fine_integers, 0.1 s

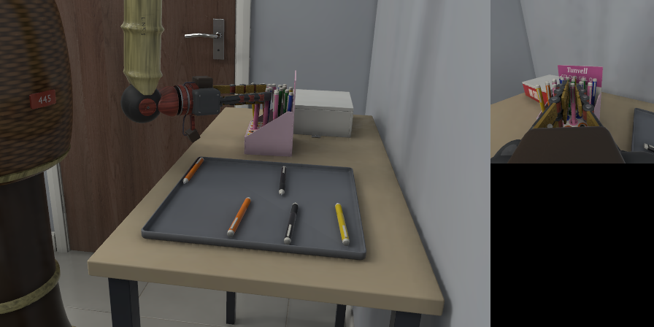R 516 335 132, 62 78 -2, 78 -62 -1, 14. Base. Camera 893 -656 347, -36 87 -34, 92 39 2
51575,33546,13156,-17107,-8120,-16632,1437,0,0,0

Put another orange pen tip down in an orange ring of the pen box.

51133,32902,13153,-17172,-7998,-16650,2425,-23,15,1
